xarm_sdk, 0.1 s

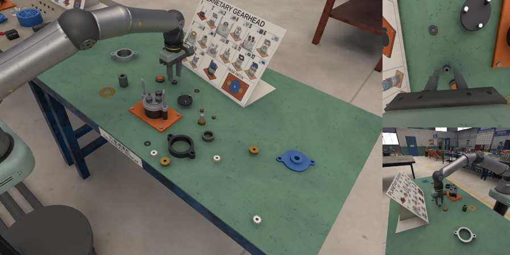R 702 -155 857, 0 0 -100, -100 2 0, 36. Base. Camera 13 -798 1509, 55 44 -71, 64 -77 3
arm.set_servo_cartesian([701.9, -155.3, 857.4, -179.9, -0.1, -91.0])
arm.set_gripper_position(280)
base.move(0.0, 0.0, 0.0)

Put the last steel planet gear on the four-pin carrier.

arm.set_servo_cartesian([701.2, -156.1, 852.4, -180.0, 0.0, -91.0])
base.move(0.0, 0.1, 0.0)
